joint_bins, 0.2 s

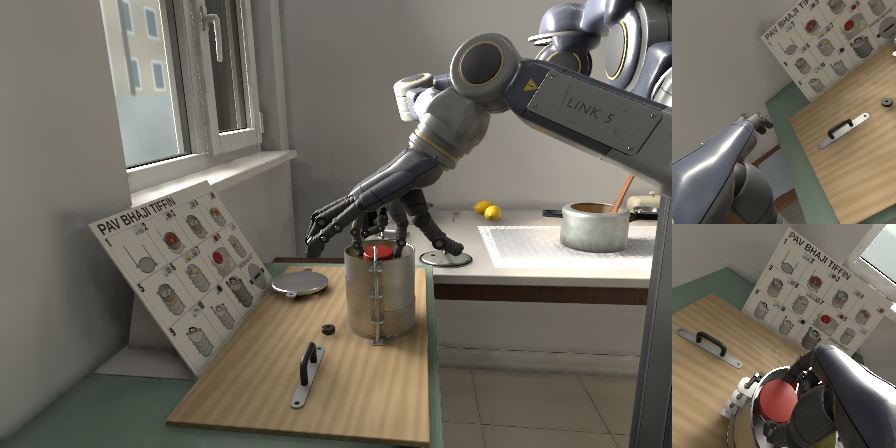R joints 14 81 -106 108 37 -79 108, 432 31 171, 2 13 -99, 100 0 2, 32, tips 15 15 124, 15 78 125, 6 44 63, -10 41 57, -22 41 51. L joints 89 60 -81 128 51 -82 30, 399 290 243, 0 -1 -100, -100 0 0, 96, tips 16 37 106, 21 -130 107, 4 -130 108, -12 -131 104, -30 -123 86. Torso joints 633. Base. Camera 354 830 429, 18 -95 -25, -98 -18 -5

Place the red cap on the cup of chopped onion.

131 127 128 130 126 130 129 44 128 128 128 128 128 128 128 128 128 127 129 127 128 128 128 128 128 128 128 128 128 128 255 128 128 128 128 128 128 128 128 128 128 128 128 128 128 128 128 128 128 128
